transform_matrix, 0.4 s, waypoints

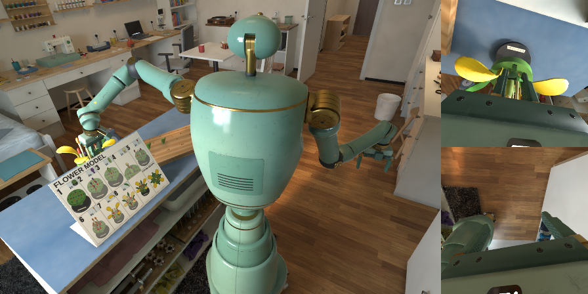R 350 -558 43, 0 -1 -100, 0 -100 1, 110. L -12 701 193, 7 25 -97, -96 28 0, 27. Base. Camera -783 -187 876, 78 27 -57, 29 -95 -5
right matrix: 1.000 -0.005 0.002 0.350 -0.005 -1.000 -0.011 -0.558 0.002 0.011 -1.000 0.043; gripper: 0.110
left matrix: -0.265 -0.961 0.074 -0.012 -0.928 0.275 0.250 0.701 -0.260 -0.003 -0.965 0.193; gripper: 0.027
base: 0.000 0.000 0.000

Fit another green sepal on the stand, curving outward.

left matrix: -0.265 -0.961 0.075 -0.014 -0.928 0.276 0.249 0.702 -0.260 -0.003 -0.966 0.193; gripper: 0.000
